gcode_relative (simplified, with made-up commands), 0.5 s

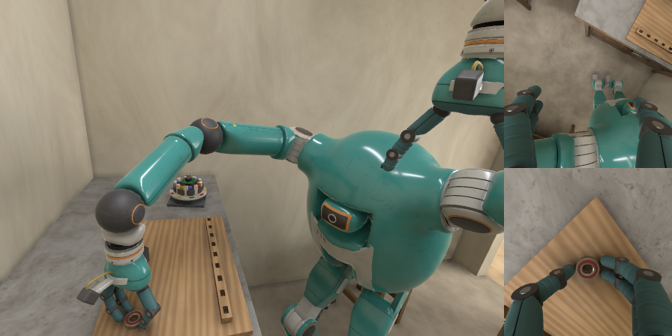R 642 -105 830, 0 0 -100, 50 -87 -1, 36, tips 0 -27 145, 12 26 146, -12 27 146. L 301 219 1180, 0 0 -100, 0 -100 0, 126, tips 0 75 145, 12 -74 147, -12 -74 147. Base. Camera 701 302 1286, -59 -73 -34, -80 60 8

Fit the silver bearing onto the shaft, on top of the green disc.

T1 G91 G1 X0.0 Y-0.3 Z-1.9 A0.0 B0.0 C0.0 S28.0
T1 M100 (thumb) 0.0 5.9 0.4
T1 M100 (index) 0.0 -4.9 -0.3
T1 M100 (middle) 0.0 -6.4 -0.1
